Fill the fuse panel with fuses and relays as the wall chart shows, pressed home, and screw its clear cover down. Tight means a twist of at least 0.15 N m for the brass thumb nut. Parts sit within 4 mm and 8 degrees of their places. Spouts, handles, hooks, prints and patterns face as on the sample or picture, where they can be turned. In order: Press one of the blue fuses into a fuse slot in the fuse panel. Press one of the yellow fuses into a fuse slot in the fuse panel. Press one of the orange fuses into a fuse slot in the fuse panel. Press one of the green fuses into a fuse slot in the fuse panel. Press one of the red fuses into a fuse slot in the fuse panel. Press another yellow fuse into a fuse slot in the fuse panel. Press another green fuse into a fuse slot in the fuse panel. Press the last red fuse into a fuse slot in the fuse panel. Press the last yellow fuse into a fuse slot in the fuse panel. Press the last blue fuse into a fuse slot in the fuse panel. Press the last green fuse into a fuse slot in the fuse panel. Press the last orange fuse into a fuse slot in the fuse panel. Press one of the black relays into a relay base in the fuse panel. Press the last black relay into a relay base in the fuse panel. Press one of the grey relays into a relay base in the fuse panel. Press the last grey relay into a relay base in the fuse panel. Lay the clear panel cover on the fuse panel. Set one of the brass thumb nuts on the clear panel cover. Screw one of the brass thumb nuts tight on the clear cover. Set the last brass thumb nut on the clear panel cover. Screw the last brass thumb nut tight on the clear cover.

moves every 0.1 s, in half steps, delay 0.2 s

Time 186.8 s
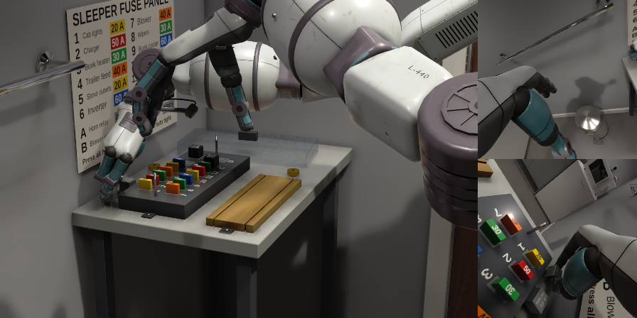C518 R432637621459591508481500402007t521538653i523578654m509554581e564577626 L484578527500600500600500502119t521513652i530370654m506370654e557557427

R516462519499532502500m500501498
R519466521499538502500e551546514
R523470523499540502500
R525476527499540502500
R527478531499542502500
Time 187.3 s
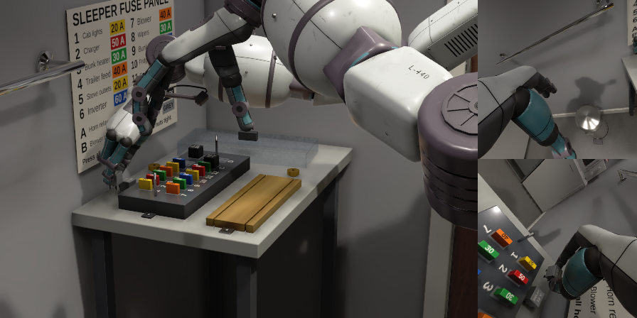C518 R435628625461591516461499408008t521538653i523578654m509556579e573585630 L484578527500600500600500502119t521513652i530370654m506370654e557557427

R527482531500542500500
R527484531500540500500
R528488533499540502500
R528488533499540502500
R528492533500540500500
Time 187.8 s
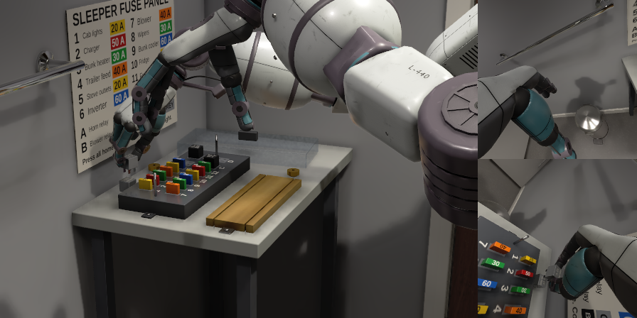C518 R442623633469591527431498427008t521538653i523578654m509556578e584593633 L484578527500600500600500502119t521513652i530370654m506370654e557557427

R527492534502540501500e524524483
R530494534502542501500
R530496534500542500500
R529498535500540500500
R529502535500540500500
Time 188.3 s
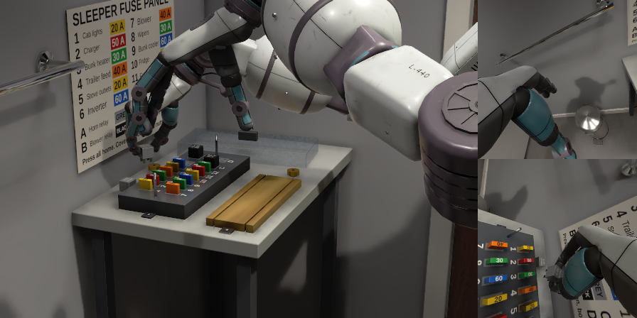C518 R449621642479591535410496456008t521538653i523578654m509556578e592600631 L483577527500600500600500502119t521513652i530370654m506370654e557557427

R529502535503540500500
R529500535503542500500
R527504534503542500500
R527506534502540501500
R528508537502540501500
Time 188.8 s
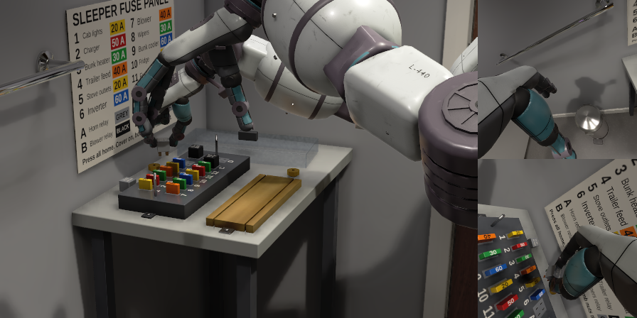C518 R457620652492592540401496490008t521538653i523578654m509556578e595604626 L484578527500600500600500502119t521513652i530370654m506370654e557557427

R527510534501540498500
R526514533501542498500
R523520529503538500500
R516530519503526500500
R507532510501512498500
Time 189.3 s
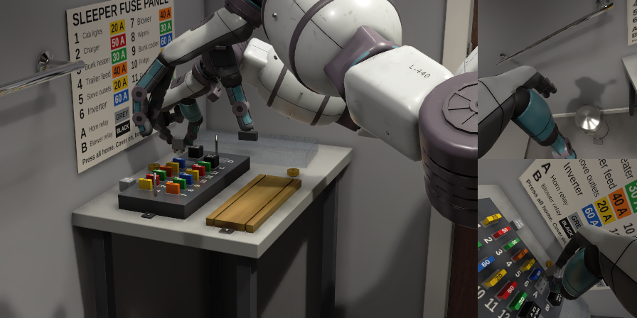C518 R465622661506592539404495526008t521538653i523578654m509556578e596607620 L484578527500600500600500502119t521513652i530370654m506370654e557557427

R502520504501504498500
hold
hold
hold
Rt505524492
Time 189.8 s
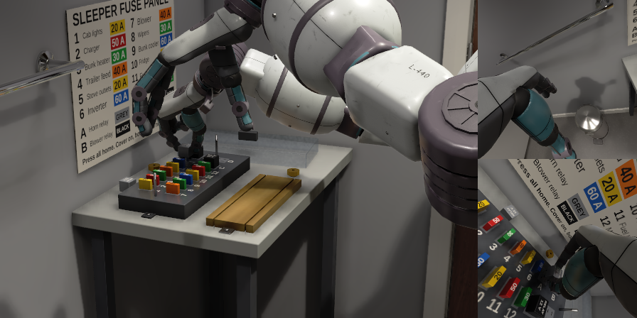C518 R467628664511591539408495538008t521538653i523578654m509556578e596608618 L484578527500600500600500502119t521513652i530370654m506370654e557557427

R500502500500502500500
R500504500500508500500
R497508500498516499500
R497508500498514499500
R497508500500506500500
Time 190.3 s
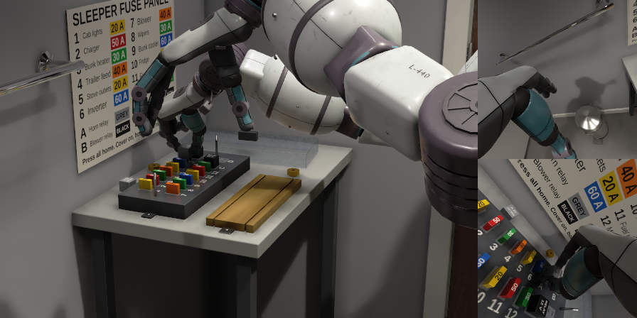C518 R468628664512591539408495540008t522538653i523578654m509556578e595608617 L484578527500600500600500502119t521513652i530370654m506370654e557557427

R502514501
R503516500
R503516500
R502516501
hold
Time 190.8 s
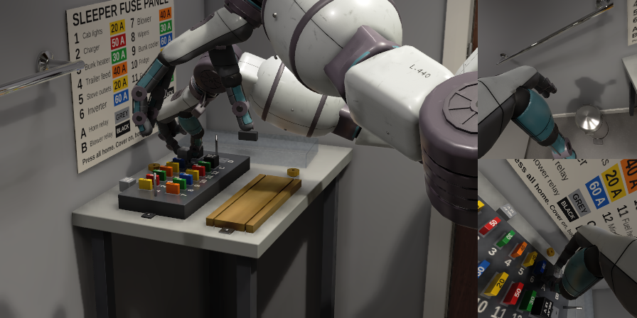C518 R467630663514592538411495545008t522539652i523579654m509556578e594607615 L484577527500600500600500502119t521513652i530370654m506370654e557557427

hold
hold
R502508501
R503502502
R502498504t504522493
